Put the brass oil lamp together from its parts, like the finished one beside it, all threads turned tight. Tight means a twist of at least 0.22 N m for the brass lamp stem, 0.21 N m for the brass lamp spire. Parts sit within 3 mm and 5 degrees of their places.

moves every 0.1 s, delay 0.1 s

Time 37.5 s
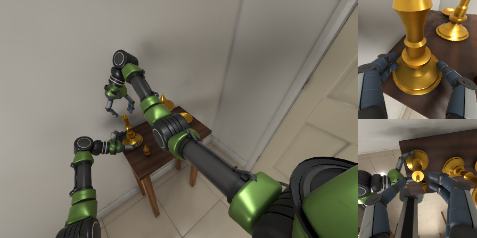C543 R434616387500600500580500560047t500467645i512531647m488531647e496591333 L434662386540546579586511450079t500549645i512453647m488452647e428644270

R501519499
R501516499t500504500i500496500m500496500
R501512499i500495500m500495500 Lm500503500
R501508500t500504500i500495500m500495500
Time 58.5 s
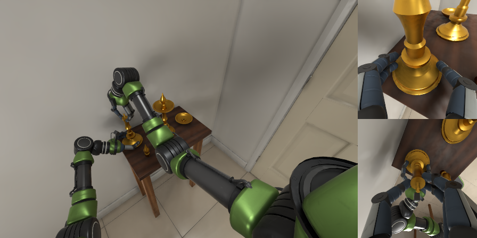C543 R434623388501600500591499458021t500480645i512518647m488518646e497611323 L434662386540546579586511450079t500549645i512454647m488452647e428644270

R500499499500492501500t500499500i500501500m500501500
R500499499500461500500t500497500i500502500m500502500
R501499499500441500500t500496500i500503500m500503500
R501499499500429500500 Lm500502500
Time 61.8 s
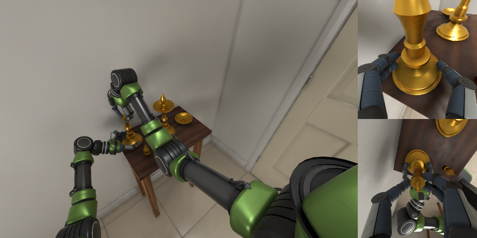C543 R434623387501600500595499470024t500478645i512520647m488519647e498610325 L434662385540546579586511450079t500549646i512454647m488451646e428644270

R500499499499425501500
R500499500499431502500i500503500m500503500
R500499499499445502500t500504500i500494499m500495500
R500499499500475502500t500512500m500488500
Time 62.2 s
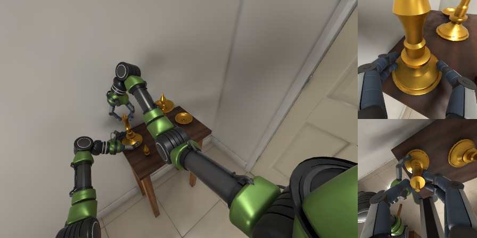C543 R434623387501600500590499544029t500476645i512522647m488523647e497597331 L434662386540546579586511450079t500549645i512454647m488451646e428644270

R501499499500508501500m500489500
R501500499500539500500t500501499i500498499m500499499
R501501500500560500500t500505497i500494498m500495497
R501501500500572500500t500510495i500491497m500492496
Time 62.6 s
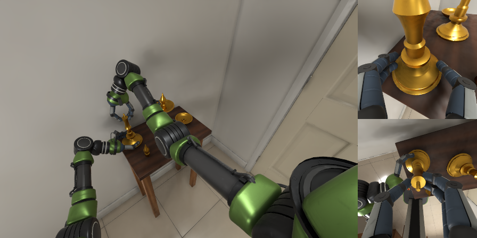C543 R434622387500600500592500539022t500479646i512519647m488519648e498602330 L434662386540546579586511450079t500549645i512454647m488451646e428644270

R500500500500575501500t500513495i500490497m500490496
R500499500500568501500t500513495
R500499500501555501500t500510497i500493498m500493498
R500499499501525501500t500503499i500498499m500498499
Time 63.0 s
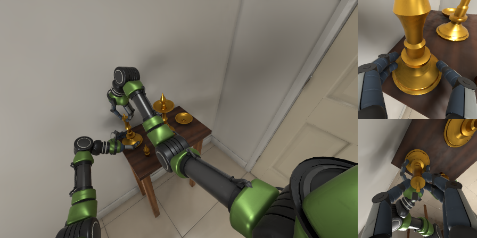C543 R434623388501600499594499465020t500480645i512518646m488518646e497611324 L434662386540546579586511450079t500549645i512454647m488451646e428644270

R500499499501493500500t500499500i500501500m500501500
R501499499500461500500t500497500i500502500m500502500
R501499499500440500500t500496500i500503500m500503500
R501499499500428500500i500503500m500504500
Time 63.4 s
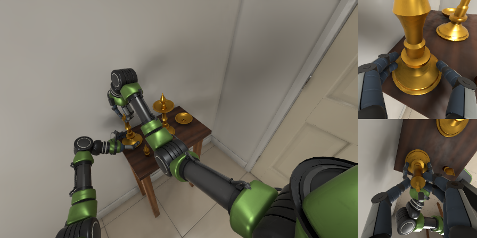C543 R434623388501600500595499470025t500478645i512520647m488520647e498609325 L434662386540546579586511450079t500549645i512454647m488451646e428644270

R501499499500425501500t500498500m500503500
R500498499499432502500i500502500m500502500
R500498498499445502500t500504500i500495500m500495500
R500498498499475502500t500512500i500488500m500488500
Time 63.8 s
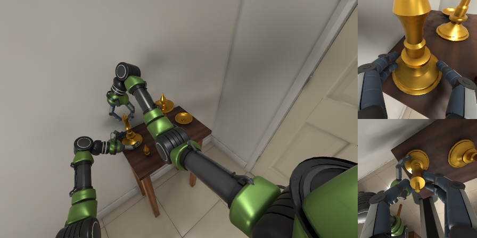C543 R434623388501600500590499544030t500475645i512523647m488523647e497597331 L434662386540546579586511450079t500549645i512454647m488451646e428644270

R501499499500507501500t500512500
R501500500500539500500t500501499i500498499m500498499
R501501500500560500500t500506496i500495496m500495496
R500501500500572500500t500511494i500492495m500492495
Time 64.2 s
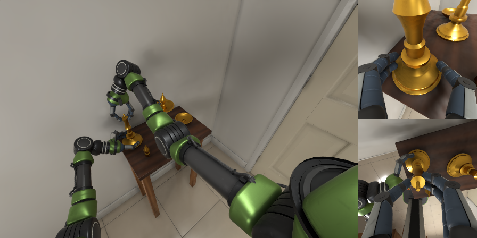C543 R434622387501600500592499539022t500479646i512519648m488518648e498602330 L434662386540546579586511450079t500549645i512454647m488451646e428644270

R500499500500575501500
R500498500501569501500t500513495i500491497m500491497
R500498500501555501500t500509497i500493498m500493498
R500498499501525501500t500503499i500498499m500498499
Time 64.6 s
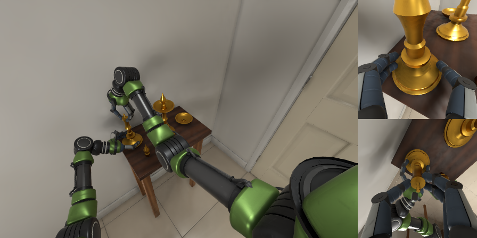C543 R434623388501600499594499465020t500480645i512518646m488518646e497611323 L434662386540546579586511450079t500549645i512454647m488451646e428644270

R500498499501493501500t500499500i500501500m500501500
R501499499500461500500t500497500i500502500m500502500
R501499498500440500500t500497500i500502500m500502500
R501499499500428500500
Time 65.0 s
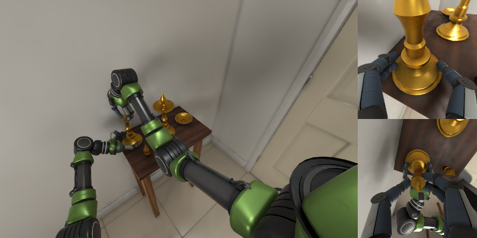C543 R434623388501600500595499470025t500478645i512521646m488520646e498610325 L434662386540546579586511450079t500549645i512454647m488451646e428644270

R500499499500425501500t500499500
R500498499499432502500i500502500m500502500
R500498498499445502500t500503500i500497500m500497500
R501498498499476501500t500510500i500489500m500490500
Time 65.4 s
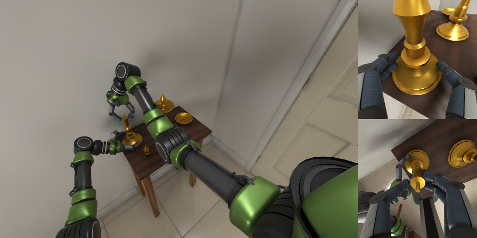C543 R434623387501600500590499544028t500476645i512522646m488522646e497597331 L434662386540546579586511450079t500549645i512454647m488451646e428644270

R501499499500508501500t500510500
R501500500500539500500t500499500i500499499m500499499
R500501500500559500500t500504497i500497497m500496497
R500501500500572500500t500510495i500493496m500493496
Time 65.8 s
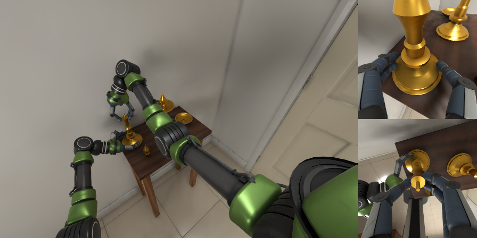C543 R434622387501600500592499539023t500479646i512519647m488519647e498602330 L434662386540546579586511450079t500549645i512454647m488451646e428644270

R500500500500575501500t500512495m500492497
R500499499501569501500t500512496i500492498m500491498
R500499500501557501500
R500499499501538501500m500491497
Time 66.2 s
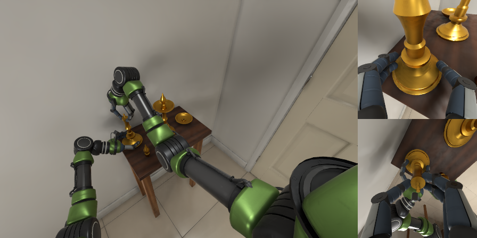C543 R434623388501600499594499465021t500480644i512518646m488518646e497611323 L434662386540546579586511450079t500549645i512454647m488451646e428644270

R500499499501521501500
hold
hold
hold
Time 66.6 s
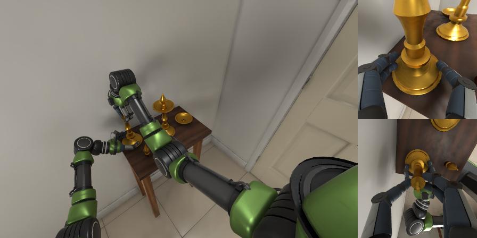C543 R434623388500600500582500442020t500480644i512518646m488518646e497613322 L434662386540546579586511450079t500549645i512454647m488451646e428644270

hold
R500499499500486500500t500508497i500494498m500493498
R500499499500471500500t500503499i500498499m500498499
R501499499500451500500t500499500i500501500m500501500
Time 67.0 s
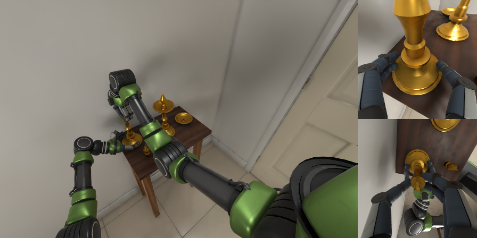C543 R434623388500600500587500451021t500480645i512519646m488518646e497612323 L434662386540546579586511450079t500549645i512454647m488451646e428644270

R501499499500437500500t500498500i500502500m500502500
R501499499500428500500t500497500i500502500m500503500
R500499499500425501500
R500498499499432502500
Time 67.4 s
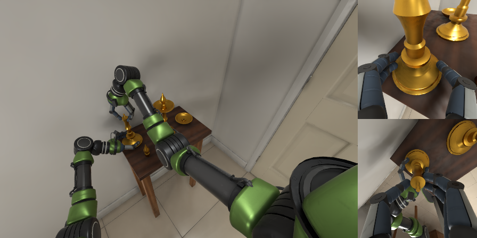C543 R434623388502600501598498519027t500477645i512521646m488521646e498604328 L434662386540546579586511450079t500549645i512454647m488451646e428644270

R500498498499445502500t500502501i500496500m500496500
R500498499499476502500t500510501i500490500m500490500
R501499499500508501500
R501500500500539500500t500500499i500498499m500499499
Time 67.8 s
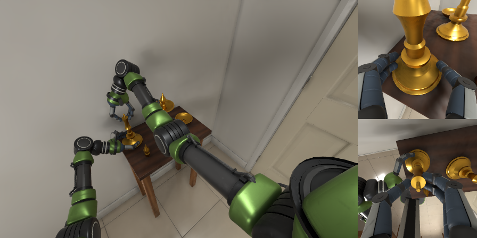C543 R434622387500600500583500555021t500480647i512519648m488519648e497596331 L434662386540546579586511450079t500549645i512454647m488451646e428644270

R500501500500560500500t500504496i500495497m500495497
R500501500500572500500t500510494i500492496m500492496
R500499500500575501500t500511496
R500499499501568501500t500512496i500491497m500491497
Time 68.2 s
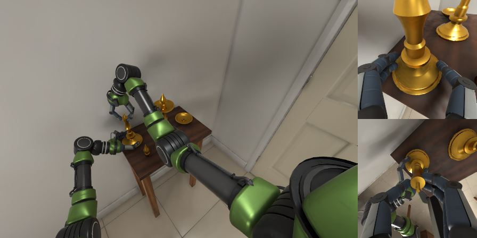C543 R434623388501600499600499491021t500480644i512518646m488518646e498608326 L434662386540546579586511450079t500549645i512454647m488451646e428644270

R500498500501555501500t500509497i500494498m500493498
R500498499501525501500t500503499i500498499m500498499
R500499499501493501500t500499500i500501500m500501500
R500499499501461500500t500497500i500502500m500502500
